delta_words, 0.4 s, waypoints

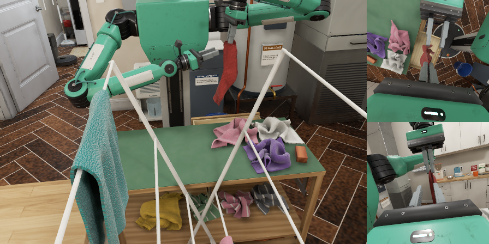R 115 401 1206, 94 -21 27, 27 0 -96, 30. L 180 356 1210, -18 98 -5, -25 0 97, 3. Base. Camera 1531, -2 53 85, 100 4 0

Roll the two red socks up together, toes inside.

R away 1 tipaway 0 L left 5 down 13 away 6 tipaway 0 close 1 B500500500
